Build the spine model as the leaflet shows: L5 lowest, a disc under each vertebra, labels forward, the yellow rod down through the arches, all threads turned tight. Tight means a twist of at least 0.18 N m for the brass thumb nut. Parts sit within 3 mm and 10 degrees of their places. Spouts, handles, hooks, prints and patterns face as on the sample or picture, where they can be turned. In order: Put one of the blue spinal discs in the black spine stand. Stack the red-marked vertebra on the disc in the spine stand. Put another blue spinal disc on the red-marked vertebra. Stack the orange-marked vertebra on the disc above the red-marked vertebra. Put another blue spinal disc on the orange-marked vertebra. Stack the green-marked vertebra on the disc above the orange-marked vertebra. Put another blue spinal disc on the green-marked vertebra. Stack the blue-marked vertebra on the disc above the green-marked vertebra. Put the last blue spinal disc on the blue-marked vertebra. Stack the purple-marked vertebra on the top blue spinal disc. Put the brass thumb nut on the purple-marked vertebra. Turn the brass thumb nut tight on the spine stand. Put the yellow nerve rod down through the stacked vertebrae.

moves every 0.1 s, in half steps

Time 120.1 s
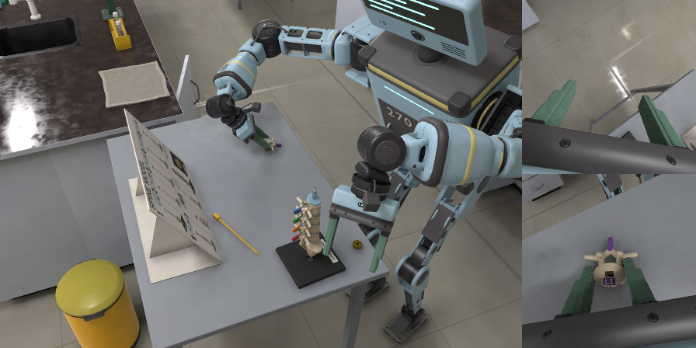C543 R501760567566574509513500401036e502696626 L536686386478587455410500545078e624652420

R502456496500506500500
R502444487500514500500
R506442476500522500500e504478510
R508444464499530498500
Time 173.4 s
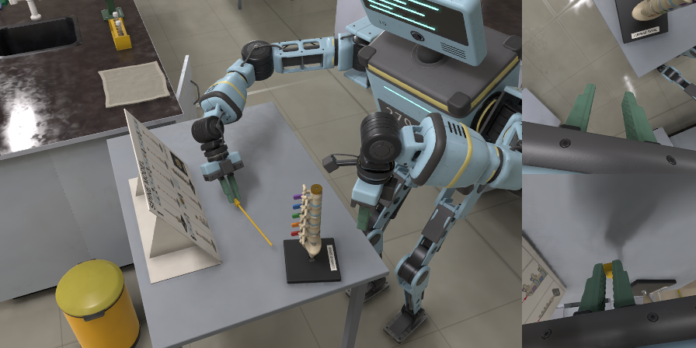C543 R477755495534581452582500557010e494696590 L549693418500600500544500590035e624659417

R506454498514472509500
R507456496515468511500
R507456496513468512500
R506456495513468515500
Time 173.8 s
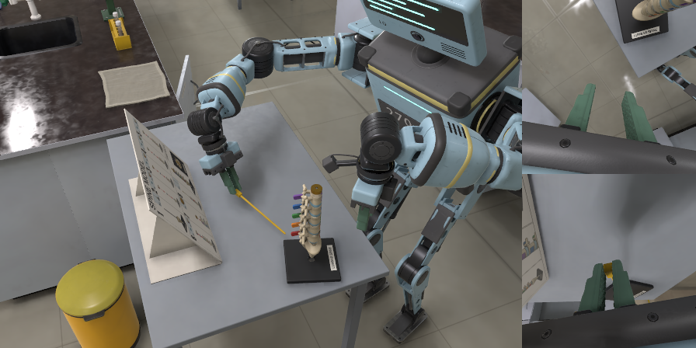C543 R478745494535588469567500575010e494689581 L549693418500600500544500590035e624659417

R506456495513468515500
R506456495510468515500
R505458493510470515500
R506458492509470516500
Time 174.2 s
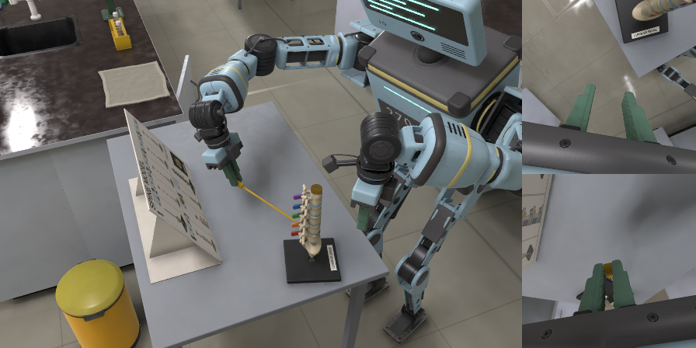C543 R479735493530594484547500588010e495682573 L549693418500600500544500590035e624659417

R506456492509468516500
R505456493507468517500e513458470
R503456492506468519500e514460477
R505454490505468517500
